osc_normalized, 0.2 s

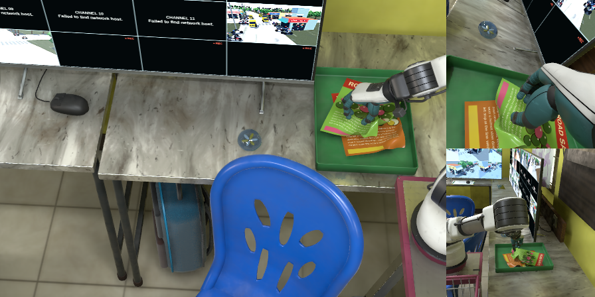R 441 -460 67, 1 0 -100, 88 -47 1, 27, tips 16 34 125, 21 76 126, 4 77 126, -9 33 67. Camera 727 697 1490, 4 -59 -81, -100 -6 0

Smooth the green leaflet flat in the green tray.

[-0.014, -0.011, -0.004, 0.007, 0.009, -0.109, 0.43, 0.000, 0.000, 0.000, 0.000, 0.000, 0.000, 0.000, 0.000, 0.000, 0.000, 0.000, 0.000]
